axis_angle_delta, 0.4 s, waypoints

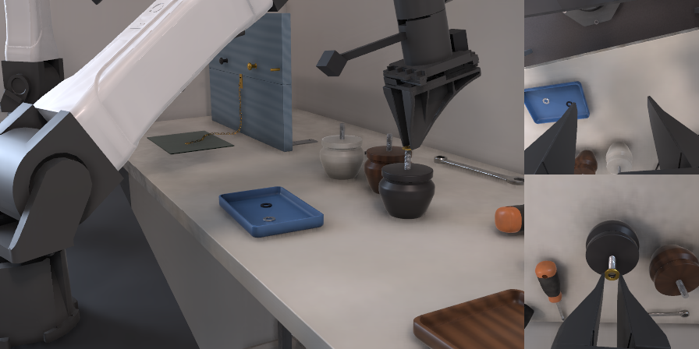R 513 -76 99, 25 1 -97, 0 100 1, 15. L 261 134 166, 5 -3 -100, 4 100 -3, 75. Camera 90 -712 268, 32 91 -27, 94 -34 -3

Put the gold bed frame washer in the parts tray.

right position: 0.0 0.0 1.4; rotation: -0.15 -0.99 0.08 1.0; gripper: 1.1
left position: 0.0 -0.1 0.0; rotation: -0.86 0.43 -0.26 0.7
